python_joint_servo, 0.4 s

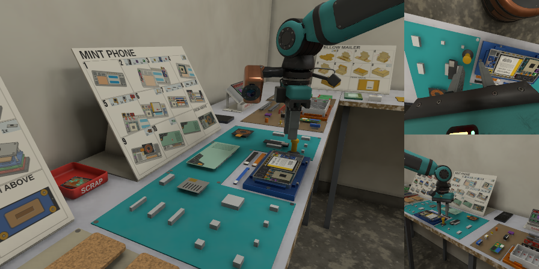R joints 31 -4 114 0 70 -56, 518 -278 61, 0 0 -100, -41 91 0, 33. Camera 406 419 275, 44 -84 -31, -89 -46 0
arm.servo_j([0.546, -0.070, 1.995, -0.003, 1.218, -0.971])
arm.gripper.move(0.033)

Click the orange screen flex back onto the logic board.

arm.servo_j([0.433, -0.051, 1.974, 0.002, 1.216, -0.568])
arm.gripper.move(0.091)
